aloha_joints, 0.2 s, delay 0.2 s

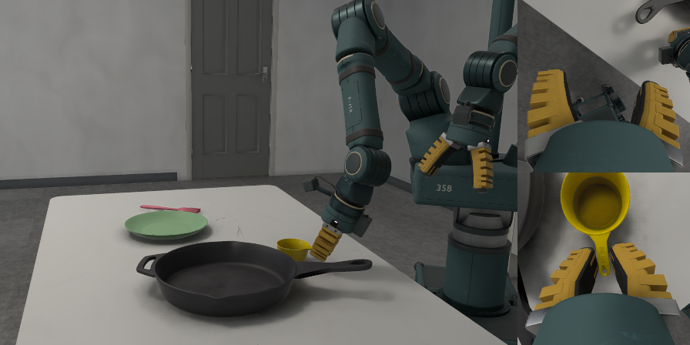R joints 19 49 3 101 -72 48 -38, 525 -377 39, -7 -40 -91, -99 17 0, 15. L joints -27 52 6 86 -24 39 17, 576 -149 210, 17 -24 -95, -52 -85 12, 70. Torso joints 76. Camera 1555 -266 413, -95 -23 -21, -24 97 2
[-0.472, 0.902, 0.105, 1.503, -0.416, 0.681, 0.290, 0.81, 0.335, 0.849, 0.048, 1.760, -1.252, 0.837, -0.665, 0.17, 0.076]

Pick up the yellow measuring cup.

[-0.472, 0.901, 0.105, 1.504, -0.416, 0.681, 0.290, 0.80, 0.328, 0.812, 0.057, 1.779, -1.232, 0.855, -0.682, 0.13, 0.076]
